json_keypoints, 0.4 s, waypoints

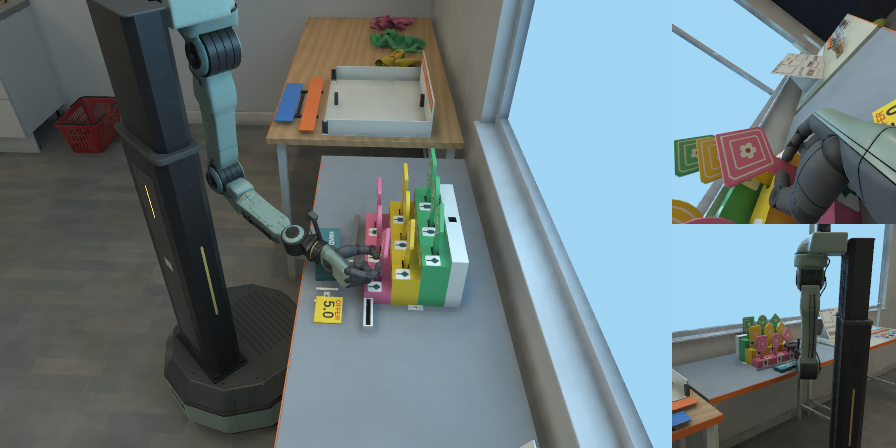R 189 -524 101, 78 -63 5, -62 -78 -7, 8, tips 22 37 129, 24 72 131, 8 55 76, -13 52 67. Base. Camera -528 -1167 994, 51 59 -63, 75 -66 -1
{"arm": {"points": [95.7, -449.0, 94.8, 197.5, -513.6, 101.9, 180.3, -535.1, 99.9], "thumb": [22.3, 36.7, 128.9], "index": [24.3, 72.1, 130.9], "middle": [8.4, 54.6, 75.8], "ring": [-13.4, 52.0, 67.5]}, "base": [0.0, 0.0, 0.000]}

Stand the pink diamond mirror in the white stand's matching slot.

{"arm": {"points": [94.3, -447.2, 100.2, 193.9, -514.8, 96.8, 181.3, -530.3, 95.1], "thumb": [23.6, 47.6, 123.8], "index": [26.1, 61.2, 125.4], "middle": [8.4, 54.6, 75.9], "ring": [-13.4, 52.1, 67.5]}}
